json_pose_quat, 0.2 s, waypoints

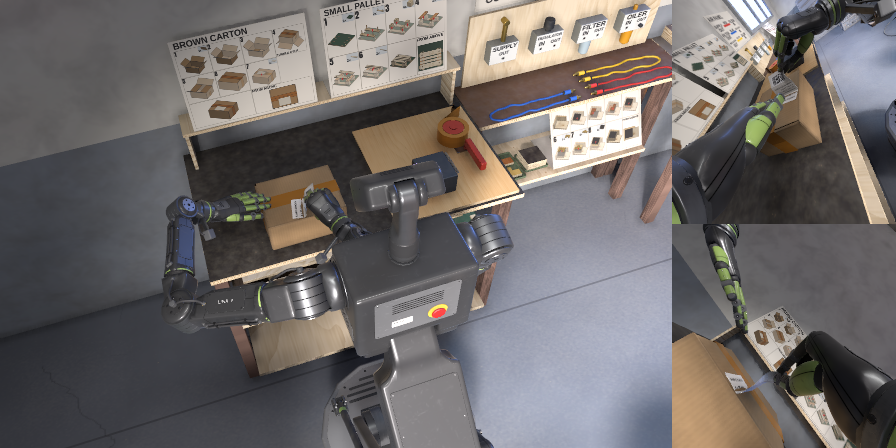R 469 109 179, 87 7 -49, 41 43 80, 0, tips 17 39 125, 17 51 125, 7 45 63, -10 42 56, -22 42 51. L 478 312 130, 8 -22 -97, -29 93 -23, 29, tips 56 -104 74, 27 -141 100, 4 -154 102, -18 -145 97, -40 -124 85. Base. Camera -690 320 1481, 62 -15 -77, -31 -95 -6
{"right": {"position": [0.469, 0.109, 0.179], "rotation": [0.411, 0.444, 0.739, 0.296], "gripper": 0.000, "thumb": [0.017, 0.039, 0.125], "index": [0.017, 0.051, 0.125], "middle": [0.007, 0.045, 0.063], "ring": [-0.010, 0.042, 0.056], "little": [-0.022, 0.042, 0.051]}, "left": {"position": [0.478, 0.312, 0.130], "rotation": [0.021, -0.149, 0.982, -0.116], "gripper": 0.029, "thumb": [0.056, -0.104, 0.074], "index": [0.027, -0.141, 0.100], "middle": [0.004, -0.154, 0.102], "ring": [-0.018, -0.145, 0.097], "little": [-0.040, -0.124, 0.085]}, "base": [0.000, 0.000, 0.000]}

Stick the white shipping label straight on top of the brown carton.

{"right": {"position": [0.468, 0.111, 0.184], "rotation": [0.414, 0.441, 0.740, 0.294], "thumb": [0.017, 0.050, 0.121], "index": [0.018, 0.043, 0.122]}, "left": {"position": [0.477, 0.312, 0.130], "rotation": [0.022, -0.149, 0.982, -0.116], "thumb": [0.055, -0.104, 0.074], "index": [0.027, -0.145, 0.095], "middle": [0.004, -0.153, 0.102]}}
